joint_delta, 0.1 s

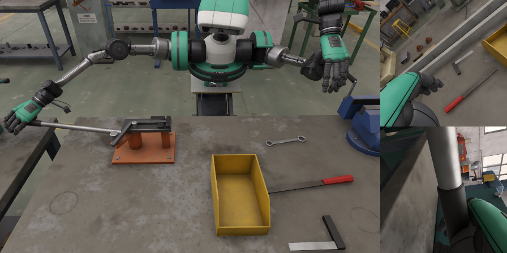R joints -36 117 -21 43 -108 -15 -141, 482 -880 49, 15 -69 -71, 96 -6 26, 15, tips 15 35 123, 21 65 125, 4 65 125, -12 66 122, -27 68 109. L joints 104 38 -34 86 57 -115 26, 569 263 325, 0 0 -100, -100 0 0, 96, tips 15 12 123, 21 -106 124, 4 -106 125, -13 -107 122, -28 -104 102. Torso joints 162. Camera 1269 -169 707, -77 1 -64, 2 100 0

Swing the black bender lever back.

R446555459489493518591485t500504499i500499500m500500500r500500500l500499500 L501498498493498503497500
